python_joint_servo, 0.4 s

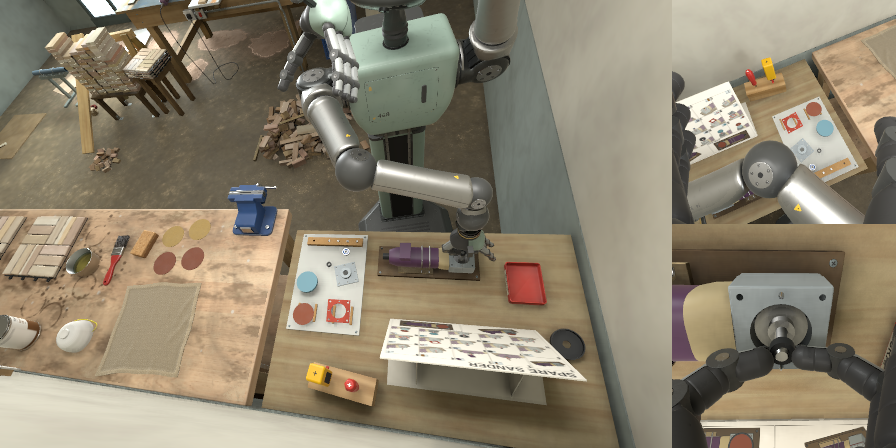R joints 97 -10 -109 76 -70 11 92, 488 124 87, 0 2 -100, 9 100 2, 11, tips 0 -16 129, 23 85 143, 0 13 131, -23 82 144. L joints 163 -1 -82 80 -78 25 -120, 389 -186 707, 69 -39 -61, -58 -80 -15, 126, tips 0 76 145, 23 -74 147, 0 -74 147, -23 -74 147. Torso joints 793. Base. Camera 901 -93 1087, -50 -15 -85, 5 98 -21
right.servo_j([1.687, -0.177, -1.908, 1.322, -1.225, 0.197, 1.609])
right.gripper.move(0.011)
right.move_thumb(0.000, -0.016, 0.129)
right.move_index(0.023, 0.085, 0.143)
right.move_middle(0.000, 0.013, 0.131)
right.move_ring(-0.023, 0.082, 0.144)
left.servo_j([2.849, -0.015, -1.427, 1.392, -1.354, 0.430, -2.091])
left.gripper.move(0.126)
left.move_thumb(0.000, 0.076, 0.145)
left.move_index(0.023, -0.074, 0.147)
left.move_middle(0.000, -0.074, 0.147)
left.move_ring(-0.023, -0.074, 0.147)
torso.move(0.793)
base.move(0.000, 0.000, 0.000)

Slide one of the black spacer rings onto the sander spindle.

right.servo_j([1.670, -0.181, -1.919, 1.312, -1.215, 0.186, 1.604])
right.gripper.move(0.000)
right.move_thumb(0.000, -0.009, 0.126)
right.move_index(0.023, 0.089, 0.140)
right.move_middle(0.000, 0.003, 0.126)
